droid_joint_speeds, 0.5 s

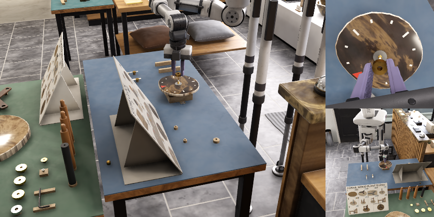R joints 16 97 -84 126 -80 91 -149, 502 283 116, 0 -1 -100, -98 19 0, 25. Torso joints 640. Base. Camera 501 1720 834, 4 -85 -53, -100 -3 -3

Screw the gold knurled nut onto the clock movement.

[0.00, -0.05, -0.10, 0.01, -0.10, -0.05, 0.01, 0.88, 0.000, 0.000, 0.000, 0.000]
